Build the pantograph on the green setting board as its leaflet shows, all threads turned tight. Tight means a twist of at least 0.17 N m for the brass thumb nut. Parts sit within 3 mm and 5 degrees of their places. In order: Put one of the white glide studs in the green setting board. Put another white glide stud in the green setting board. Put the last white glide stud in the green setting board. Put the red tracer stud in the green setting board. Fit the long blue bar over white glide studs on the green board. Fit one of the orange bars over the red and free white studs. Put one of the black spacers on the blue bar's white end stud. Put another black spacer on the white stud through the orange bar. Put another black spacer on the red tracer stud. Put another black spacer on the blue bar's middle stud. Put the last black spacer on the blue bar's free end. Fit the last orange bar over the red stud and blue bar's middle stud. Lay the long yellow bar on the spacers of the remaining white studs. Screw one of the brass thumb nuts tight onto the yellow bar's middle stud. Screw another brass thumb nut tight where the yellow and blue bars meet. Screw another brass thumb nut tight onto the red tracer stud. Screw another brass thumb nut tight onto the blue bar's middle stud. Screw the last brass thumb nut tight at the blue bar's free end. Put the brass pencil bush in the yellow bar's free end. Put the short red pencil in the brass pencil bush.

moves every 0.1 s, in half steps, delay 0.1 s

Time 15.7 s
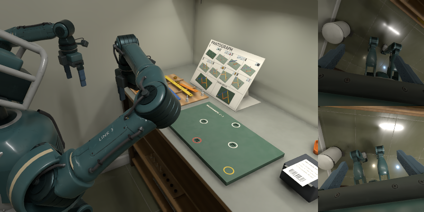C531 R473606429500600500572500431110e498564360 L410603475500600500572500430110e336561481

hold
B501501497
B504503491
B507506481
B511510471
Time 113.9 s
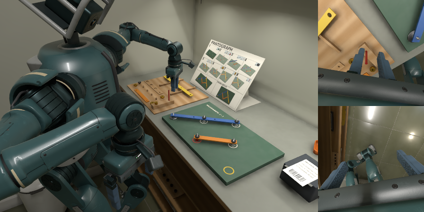C531 R483612344500600501443500418110e422566300 L515640528500600500461500408030e452573567

L423502603502460502500e381490484
L423502605502460500500e389488475
L423502603502458500500e406490469
L423506603500458502500e420492469
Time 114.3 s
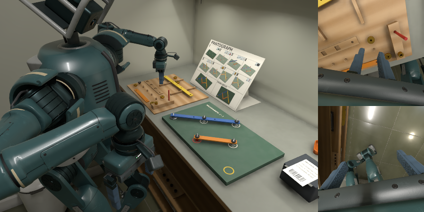C531 R483612344500600501443500418110e422566300 L498640551500600501491501400030e425572563

Re500502500 L423506607500458500500e432496469
L423512605502460500500e446496471
L423514605502460500500e457502475
L429516604502462500500e472506484
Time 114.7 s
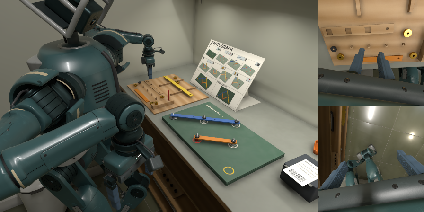C531 R483612344500600501443500418110e422567300 L481642575499600501523501403030e409571556

L436526601502466500500
L446542577500472500500
L460554546500480500500
L481550521502490500500
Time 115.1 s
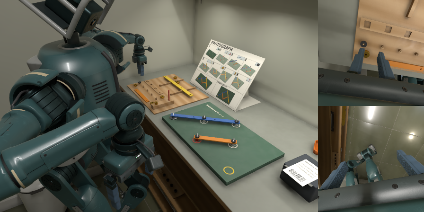C531 R483612344500600501443500418110e422566300 L466648595500600501547501412030e406573554

L495540505502496500500
L500524500
hold
hold
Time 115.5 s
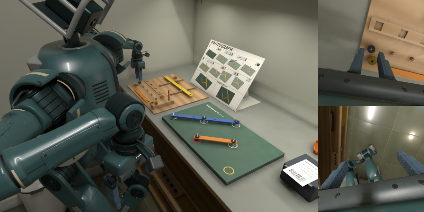C531 R483612344500600501443500418110e422567300 L463656598499600501552501414030e407576554

hold
L502516500
L502530498
L502528498
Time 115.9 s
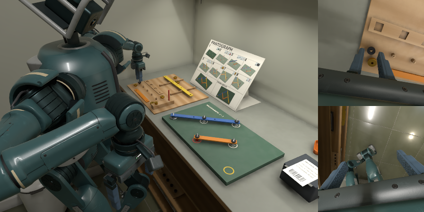C531 R483612344500600501443500418110e422566300 L463660598499600501551502414030e407577555

L500518500
L500508500
hold
hold
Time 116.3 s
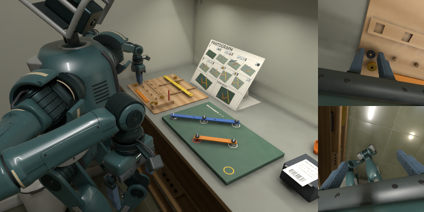C531 R483612344500600501443500418110e422566300 L463662598499600501551502414030e408578555

L500500500500500500470
hold
hold
hold
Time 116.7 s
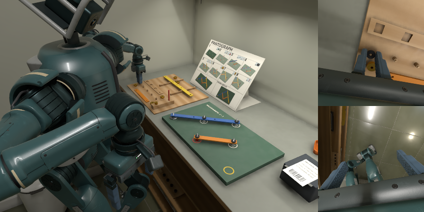C531 R483612344500600501443500418110e422566300 L463662598499600501551502414019e408578555

L500496500
L500474500e494494497
L498448500e489482494
L501420496500502500500e483472491
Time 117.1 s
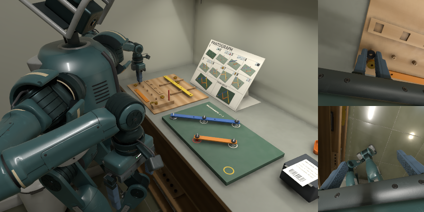C531 R483612344500600501443500418110e422567300 L463658598499600502551502414018e407578555

L508406487500508500500e487468490
L533428459500530502500
L560460428498552502500
L564480401498556500500
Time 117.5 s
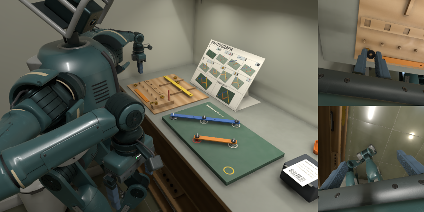C531 R483612344500600501443500418110e422566300 L468642591499600502537502407018e405571553

L553490383500552500500e506496503
L542494375500550500500e502498502
L538496372498550500500e511498508
L542498375496554499500e529498519
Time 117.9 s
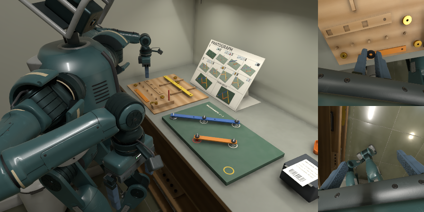C531 R483612344500600501443500418110e422566300 L480640566499600502498502400018e407569554

L551500382498558500500e554506531
L565502393498560500500
L575502398498560500500
L578502401498558500500
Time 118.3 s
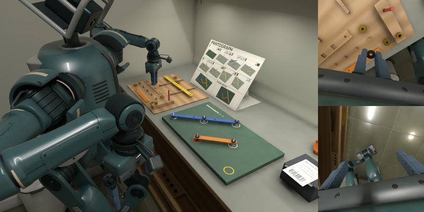C531 R483612344500600501443500418110e422567300 L493640541500600501455501411018e419570561

L578504399500556498500
L572504390500556498500
L556506385498552500500
L543510379498552500500
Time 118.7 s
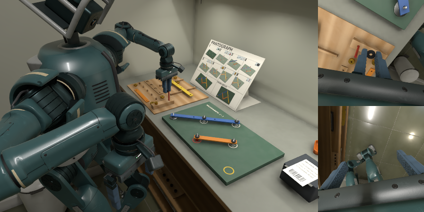C531 R483612344500600500443500418110e422566300 L510641514500600500419500441018e458574566

L531514381500552498500
L515526401500542498500
L503538428498530500500
L500542462498516500500e544512478
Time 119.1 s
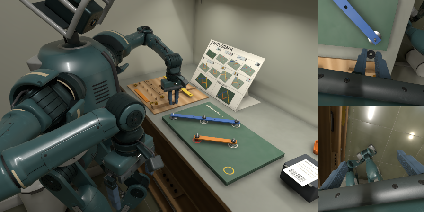C531 R483612344500600501443500418110e422566300 L514646493500600500405500468018e479578561

L500540488e520504489
L502524500
L500506502500500500500
hold
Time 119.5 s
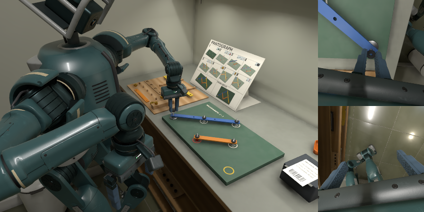C531 R483612344500600501443500418110e422566300 L514652490501600500404500472018e485579558

L500500500
hold
L500504500
L500508500
L500510500
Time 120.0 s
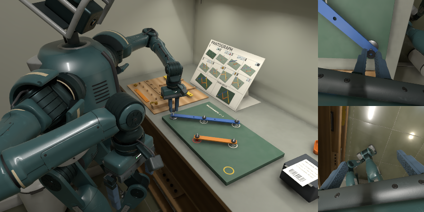C531 R483612344500600501443500418110e422566300 L514653490500600500404500472018e485579558

L500510500
L500510500
L500510500
L500510500
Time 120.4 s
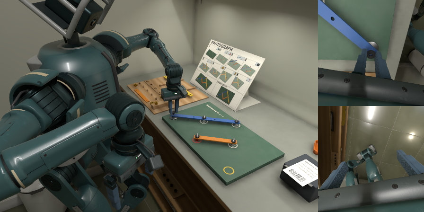C531 R483612344500600501443500418110e422566300 L514655490500600500404500472018e485580557

L500510500
L500510500
L500508500
hold
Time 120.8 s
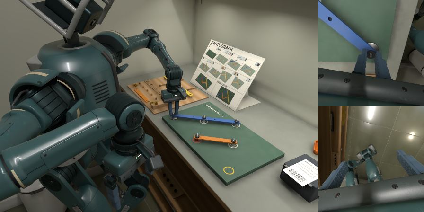C531 R483612344500600501443500418110e422566300 L514657490500600500404500472018e486581557

L500502500
hold
hold
L500500500500500500512
hold
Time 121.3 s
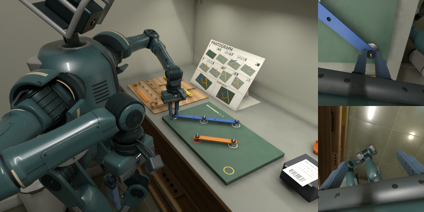C531 R483612344500600501443500418110e422566300 L514658490500600500404500472022e486581557

hold
hold
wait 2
L500478502
L499452504
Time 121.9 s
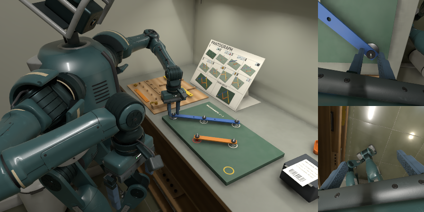C531 R483612344500600501443500418110e422566300 L514658490500600500404500472030e486581557

L503434523500498500500
L503428547500496500500
L496442578500492500500
L486462603500490500500
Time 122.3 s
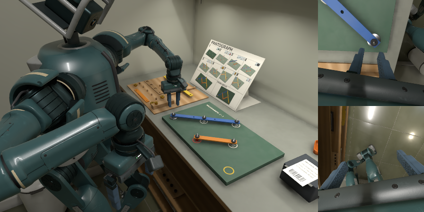C531 R483612344500600501443500418110e422566300 L515645496501600500404501471030e478577561

L472480613502490498500
L460490613502490498500e364486517
L445498605502490500500e364490503
L432502597502490500500e364490489
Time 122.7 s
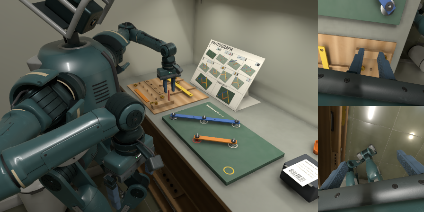C531 R483612344500600501443500418110e422566300 L509639520502600501407502464030e451573567

L415506578502492498500e358484474
L400512557500492498500e363482456
L401528535502492500500e380482453
L412548519502492500500e412486454
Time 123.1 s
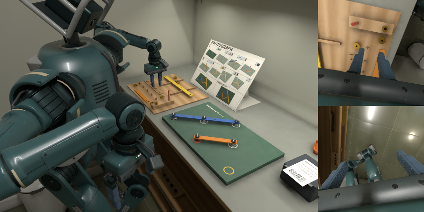C531 R483612344500600501443500418110e422566300 L491640537503600501410503457030e419570561

L448566508e461494480
L484574501500498500500e509510505
L500564502e526516514
L502542500
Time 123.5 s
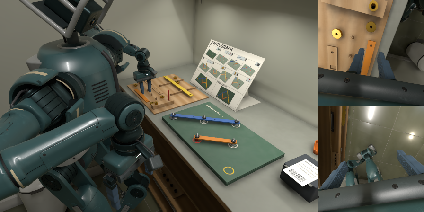C531 R483612344500600501443500418110e422566300 L478653540503600502411503454030e410569556

L500518500
L500504500
hold
hold
L500516500499500504500
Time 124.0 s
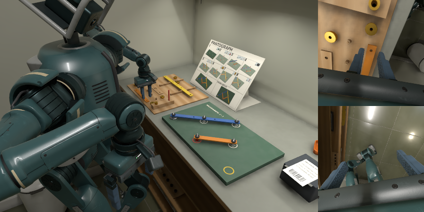C531 R483612344500600501443500418110e422566300 L478659540502600502411503454030e412571558

L500532500497500506500
L502530500
L502520500
L500510500
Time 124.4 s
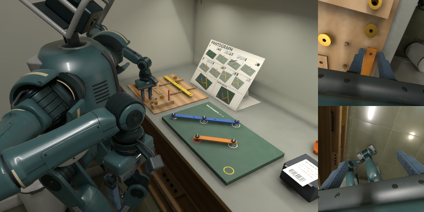C531 R483612344500600501443500418110e422566300 L478664540500600501411500454030e416572560

hold
L500500500
hold
L500500500500500500470
hold
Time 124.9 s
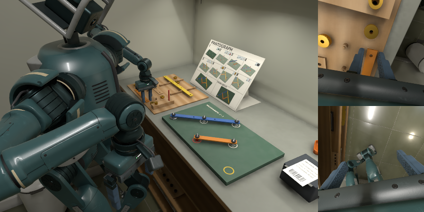C531 R483612344500600501443500418110e422566300 L478665540500600501411500454030e417572560

hold
hold
L500496500
L500474500e485500492
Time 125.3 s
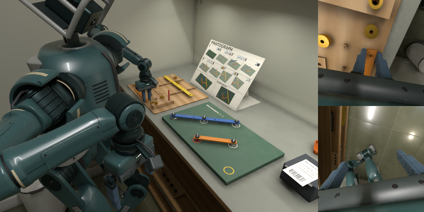C531 R483612344500600501443500418110e422566300 L478665540500600501411500454021e417572560

L506450499e477492490
L531436495e506498501
L561436483500502500500e544506519
L584450454500506502500e590518536
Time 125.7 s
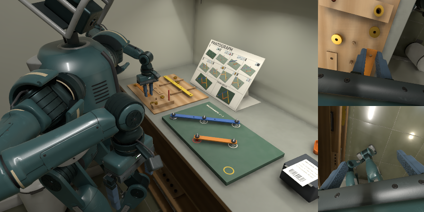C531 R483612344500600501443500418110e422566300 L483654539500600501411501454021e415571559

L595468426500510502500e631520541
L589482407500510500500e652518528
L577488393500510500500
L563490384500512500500
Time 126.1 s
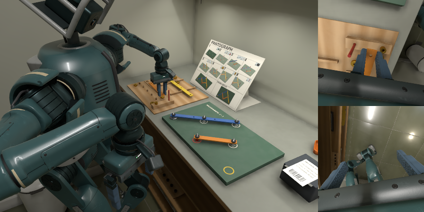C531 R483612344500600500443500418110e422566300 L503648522499600501408500460021e441575566

L550494376500514500500
L534496372498514498500
L521498368498516498500
L506498369498522500500e639498425
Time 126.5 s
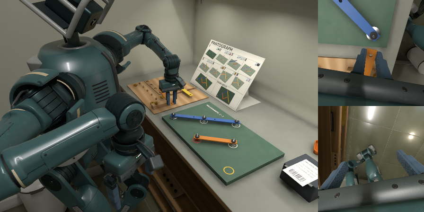C531 R483612344500600500443500418110e422566300 L512646494500600501405500470021e476576562

L496500368498528500500
L501502379500540500500
L515506391500548500500
L551508405498548500500
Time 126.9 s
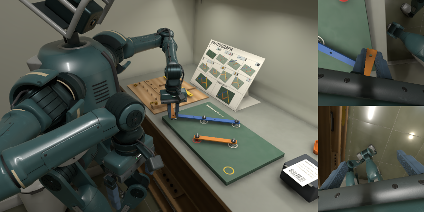C531 R483612344500600500443500418110e422566300 L513647466500600501400500495021e505577543

L586510418498544502500
L593512434498540500500
L581514450498532498500e527502445
L560514467498522498500e519498458
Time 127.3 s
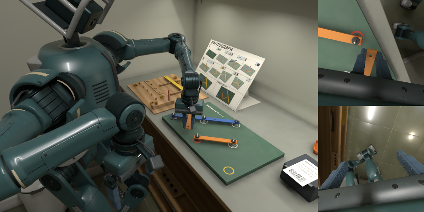C531 R483612344500600500443500418110e422566300 L530649449499600500404499526021e518578524

L539516482498516500500e510504477
L519510493
hold
hold
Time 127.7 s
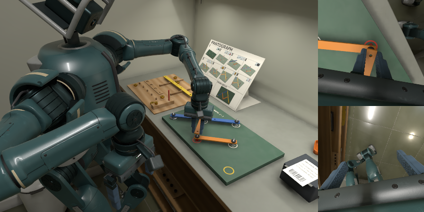C531 R483612344500600501443500418110e422566300 L537652445499600499407500536021e521579517

hold
L502504502
L500506500
L500508500
L500510500
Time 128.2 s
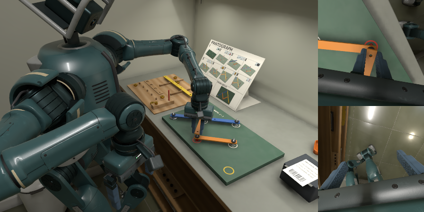C531 R483612344500600501443500418110e422566300 L537653445500600499406500535021e521579517

L500510500
L500510500
L500510500
L500510500
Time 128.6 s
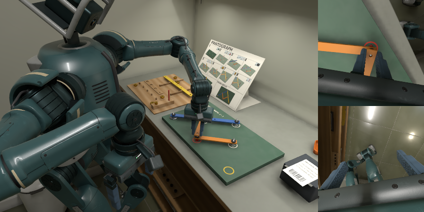C531 R483612344500600501443500418110e422566300 L537655445500600499406500535021e521580517

L500508500
L500508500
L500508500
hold
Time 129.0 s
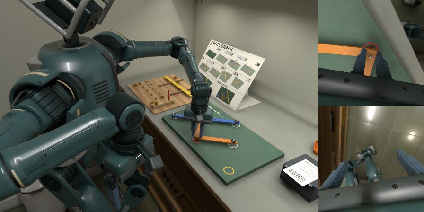C531 R483612344500600501443500418110e422566300 L537657445500600499406500535021e521581517

hold
L500502500500500500511
hold
hold
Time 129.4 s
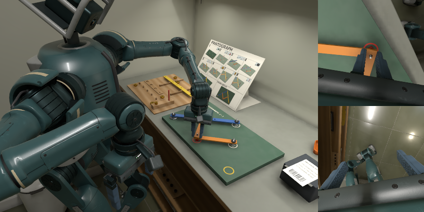C531 R483612344500600501443500418110e422566300 L537657445500600500406500535025e521581517

hold
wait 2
L500474502
L499452508
L497454542500494500500
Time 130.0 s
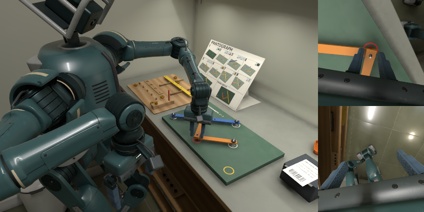C531 R483612344500600501443500418110e422566300 L537655446500600500406500535032e521581517

L493468584500486500500
L489478612500480500500e446480597
L487486623500478500500
L489492624500478500500
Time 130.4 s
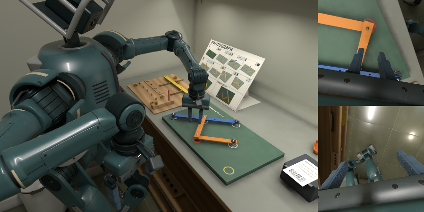C531 R483612344500600501443500418110e422567300 L536647462500600499404500526032e513576532

L488494628502476500500
L488496628502476500500
L490498628500476500500
L490498628500478500500
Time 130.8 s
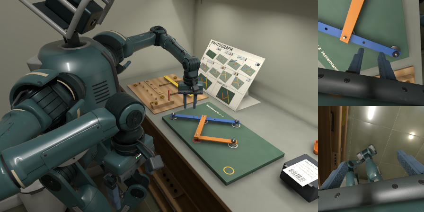C531 R483612344500600501443500418110e422567300 L533646489501600500400501509032e494576553

L490498628502478500500
L491500626502476500500
L489502626502476500500
L490504628500476500500
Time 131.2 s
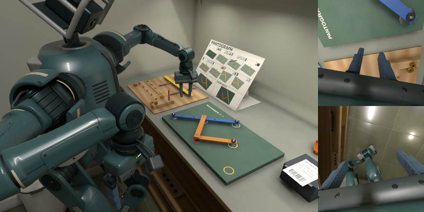C531 R483612344500600501443500418110e422567300 L531645518501600500400501491032e472576563

L490506628500476500500
Re500498500 L491510624502478498500e444506508
L491512624502478498500e455508505
L491516626500478500500e471504502
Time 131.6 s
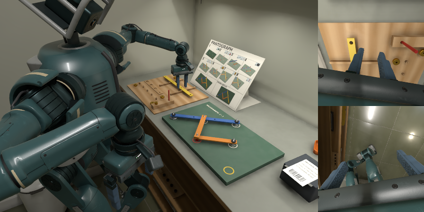C531 R483612344500600501443500418110e422566300 L528646546501600501404501474032e457576566

L489522624502478500500e480500501
L493528608502480498500e494504499
L495532586502484498500e504500501
L496532554502490500500
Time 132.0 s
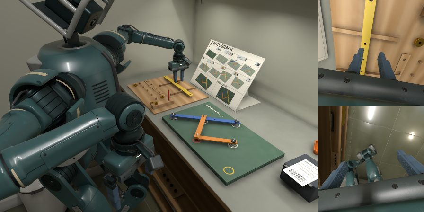C531 R483612344500600501443500418110e422566300 L526651573501600501409502458032e452577567

L498530528
L500518512500498498500
L501506504500498498500
hold
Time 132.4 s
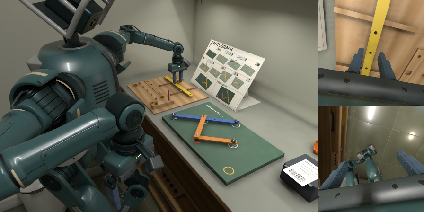C531 R483612344500600501443500418110e422566300 L525657581501600502411502454032e454576567

hold
L500516498500500502500
L498530498497500504500
L500530500
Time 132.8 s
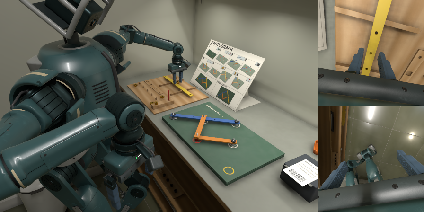C531 R483612344500600501443500418110e422566300 L525658581501600502411502454032e455576567

L500520500
hold
L500502500
hold
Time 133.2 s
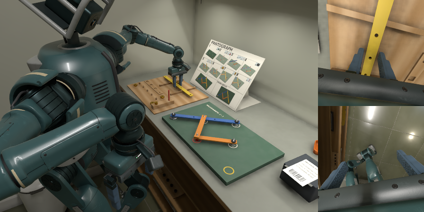C531 R483612344500600501443500418110e422566300 L525663581500600501411500454032e458577566

hold
L500500500500500500468
hold
hold
hold
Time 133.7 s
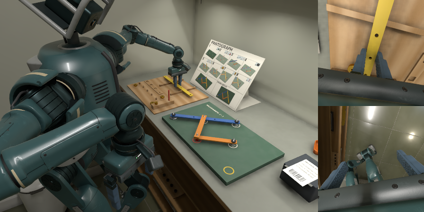C531 R483612344500600501443500418110e422566300 L525663581500600501411500454022e458577566

L500496500
L500474500
L503452492500502500500
L512446461500506500500
